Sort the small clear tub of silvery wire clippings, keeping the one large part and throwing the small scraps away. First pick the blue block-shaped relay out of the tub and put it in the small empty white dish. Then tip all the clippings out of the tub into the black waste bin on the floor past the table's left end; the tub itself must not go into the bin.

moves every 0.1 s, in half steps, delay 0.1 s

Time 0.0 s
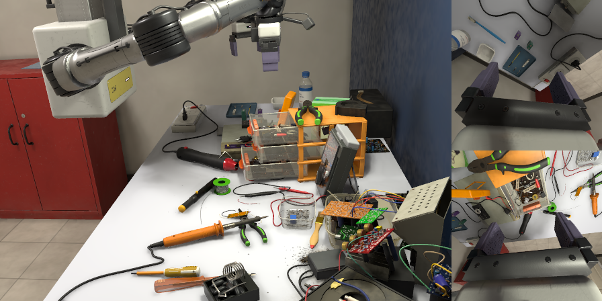C523 R526560536502600502485502401094e463530484 L515572653502600499406501465094e468539720

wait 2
L499500494496502500500
L498500486492506501500
L495500475488510503500
L492498467481512504500e502496496
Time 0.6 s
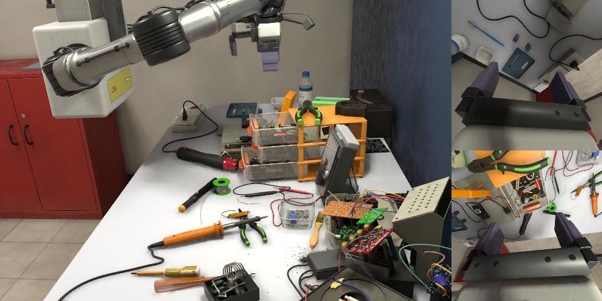C523 R526560536502600502485502401094e463530484 L515572651501600495405500468094e468539720

L489498456475514503500e498492500
L486494448471518503500e500494498
L483490440466520502500e500498500
L482484433459520503500e500498500
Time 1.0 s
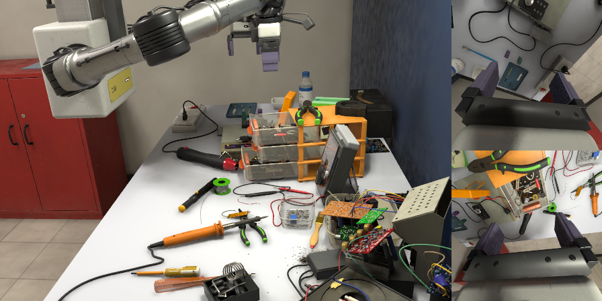C523 R526560536502600502485502401094e463530484 L512571641497597477402492480094e468538719

L481476427455520503500e500498500
L479468423452518500500e500498500
L477458421446516499500e500500500
L481450421442514499500e500498500
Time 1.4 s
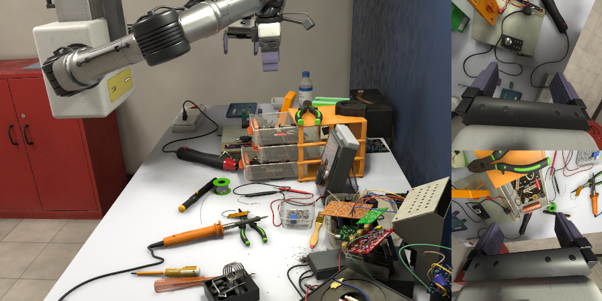C523 R526560536502600502485502401094e463530484 L508566626491584447401487498094e469538718

L485440422440510497500e500494498
L491432426438502496500e500496498
L498426433438496496500e500496498
L509420443440490495500e502500498
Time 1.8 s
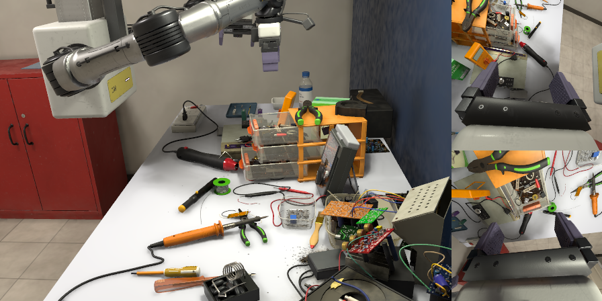C523 R526560536502600502485502401094e463530484 L505553609488554417401490508094e469537718

L520420452442482495500e502498498
L531424461446472497500e500496500
L543430475452464498500e500496498
L554442488458460499500e500498500
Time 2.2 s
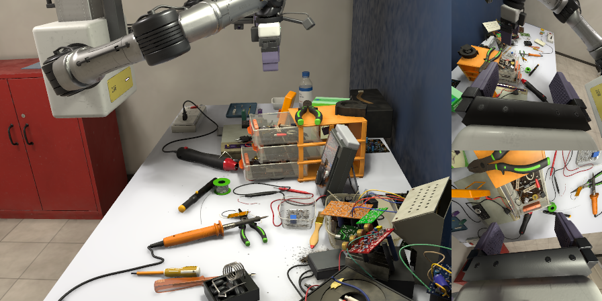C523 R526560536502600502485502401094e463530484 L509536600503517402400494495094e469535717

L561454499466454502500e502500498
L565470510475448505500
L568488520485446508500e500496500
L567506530495446511500e502498496
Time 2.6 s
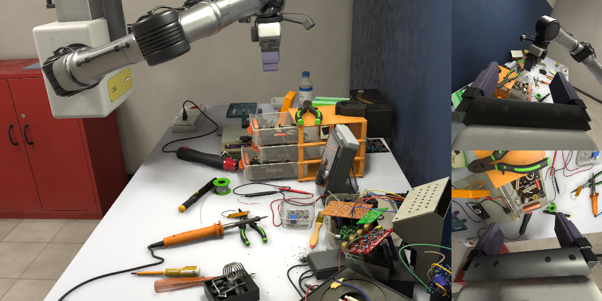C523 R526560536502600502485502401094e463530484 L523527600537496407408488464094e470535716

L562528536504446515500e502496496
L553540541512446518500e502494496
L543552546519450523500e503494494
L530562548527456525500e500492496
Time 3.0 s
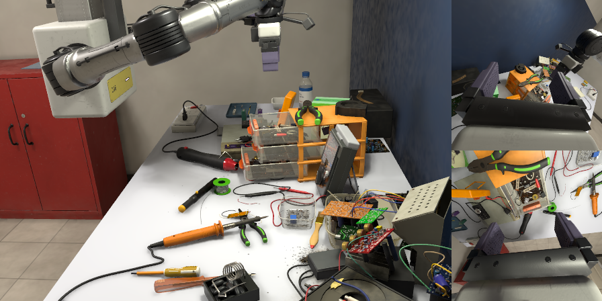C523 R526560536502600502485502401094e463530484 L535534608570506429431481430094e470534716

L518566549531460526500e503494494
L506568549535466528500e503494494
L496568548537470531500e502494496
L486566547537476531500e503494494
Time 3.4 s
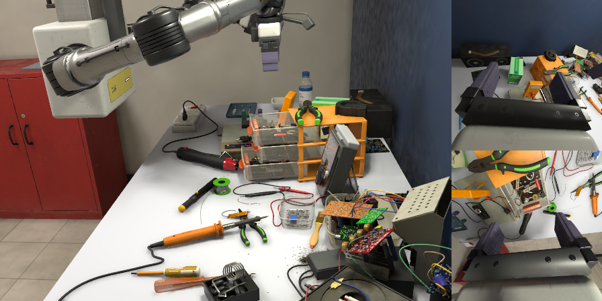C523 R526560536502600502485502401094e463530484 L538548618582535455456489411094e470533715

L481562544535480528500e502496496
L475554543533484528500e500496498
L473546539531488528500e500496498
L472540533529492526500e502496496
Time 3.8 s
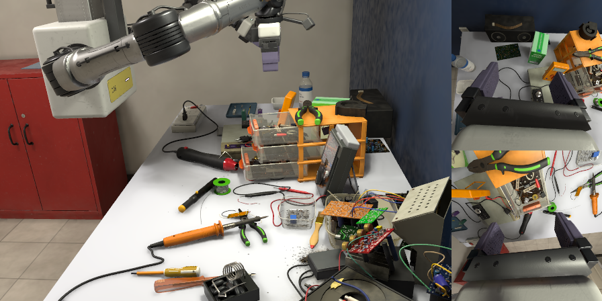C523 R526560536502600502485502401094e463530484 L534561628577561478469505405094e471532715

L472532529526494521500e502496496
L475526523522496519500e502498498
L481520520516498516500
L486514514511498511500
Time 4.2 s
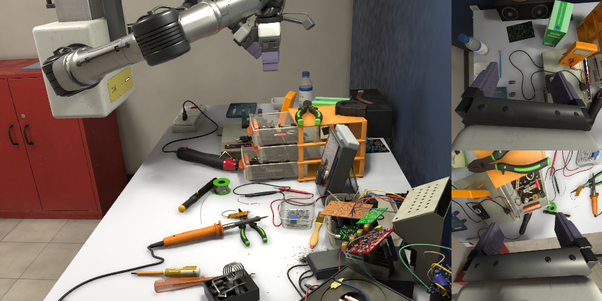C523 R526560536502600502485502401094e463530484 L528567634567574493471518406094e471531714

L491506509507498507500
hold
hold
hold
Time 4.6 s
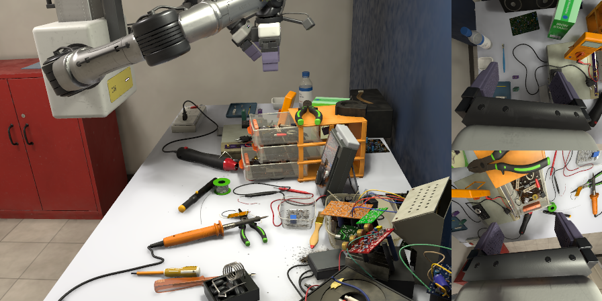C523 R526560536502600502485502401094e463530484 L527569635564577497471521407094e471531714

B500497500
B500489500
B500478499
L499502494 B500467499
B500457499
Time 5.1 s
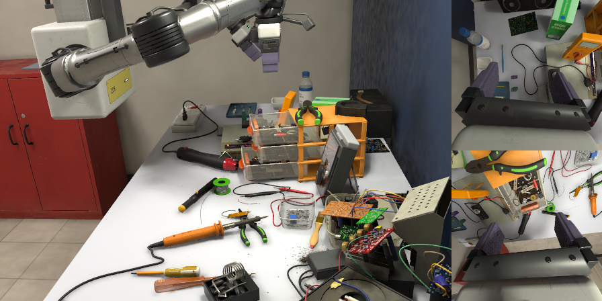C523 R525561532502600502485502401094e462530480 L526568632564577497471521407094e470531709

B500450499
B500443499
B500438499
B500434498
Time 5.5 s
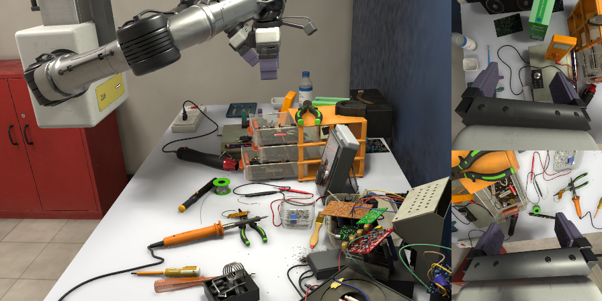C523 R522560511502600502484502401094e459530459 L524569610564577497470521407094e468531689

B500431498
B500431498
B501433499
B501436499
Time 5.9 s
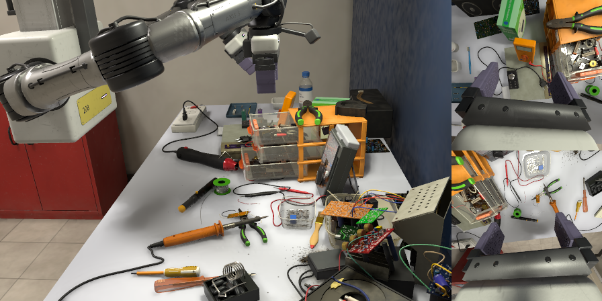C523 R518560481502600502484502401094e454530430 L520569580564577496470521407094e465531660

B500440499
B500446498
B501453499
B501462499
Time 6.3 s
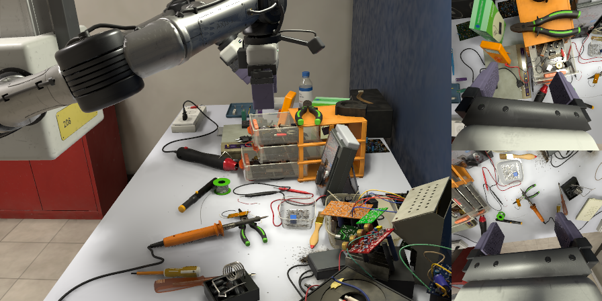C523 R514560454502600502483502401094e450530404 L516569554564577496469521407094e462531633

B500471499
B500482499
B500492500
hold
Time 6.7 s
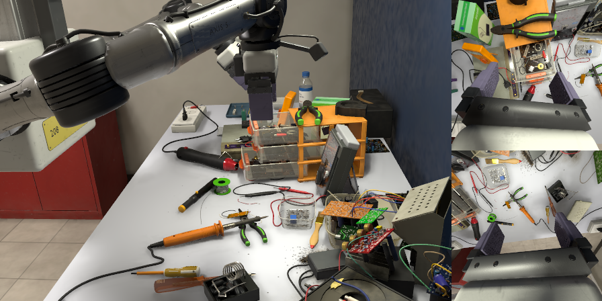C523 R512560440502600502483502401094e448530390 L515569540564577496469521407094e460531620

hold
hold
hold
hold
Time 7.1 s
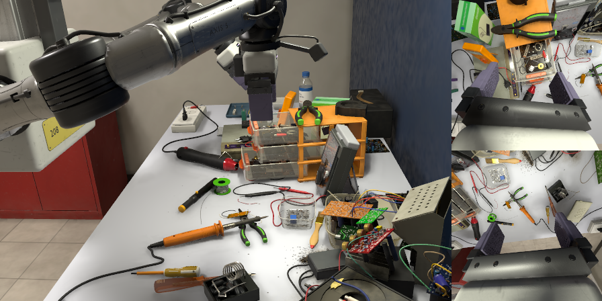C523 R512560441502600502483502401094e448530390 L515569541564577496469521407094e460531620

hold
hold
R501514508500500498492
R504530519499500494475
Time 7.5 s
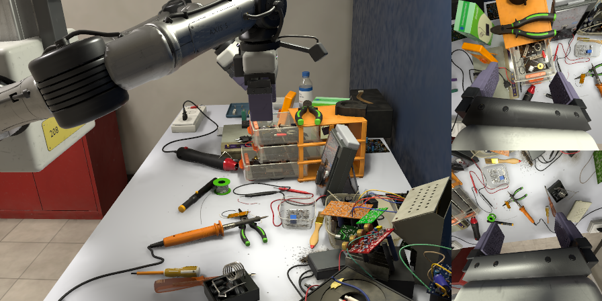C523 R512560441502600502483502401094e448530390 L515569541564577496469521407094e460531620

R507552531497498488500
R510568541498498486460
R511580547498498484461
R513584550498498482460e518530516
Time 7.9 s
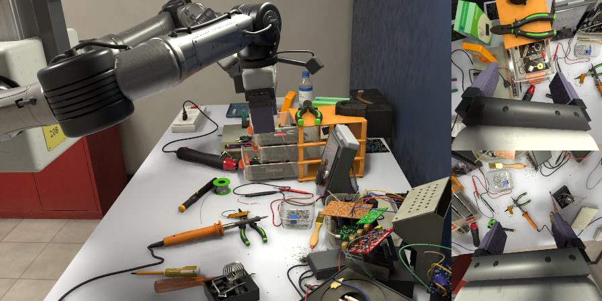C523 R514571447510600500484502401079e450535391 L515569540564577496469521407094e460531620

R513588548498498482460e518530518
R515588544498498482466
R516584536498498482500
R517580528498498484500
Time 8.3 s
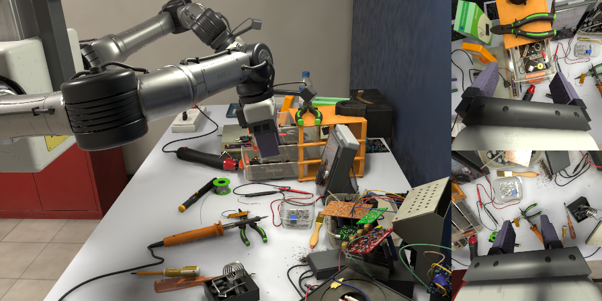C523 R517589457523597498485501401043e454542395 L515569540564577496469521407094e460531620

R518578520498498484500
R518578516498500484500
R519578514498500486500
R517572512498498486500e510530517
